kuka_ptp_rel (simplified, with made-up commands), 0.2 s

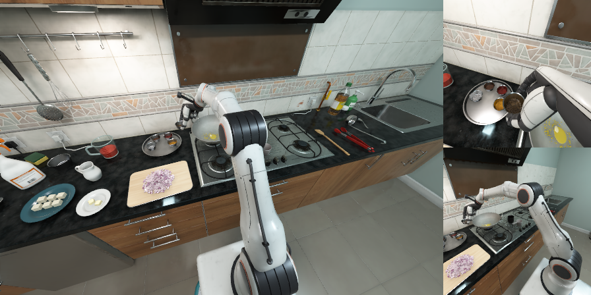R joints -1 33 71 22 48 -22, 827 151 185, -1 47 -88, 100 1 -1, 36, tips 22 27 177, 22 104 178, 9 64 89, -14 61 80, -31 60 72. Torso joints 524. Base. Head -16 42. Camera 23 133 679, 71 -21 -67, -28 -96 0

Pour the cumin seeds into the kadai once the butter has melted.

GRIP(20.9)
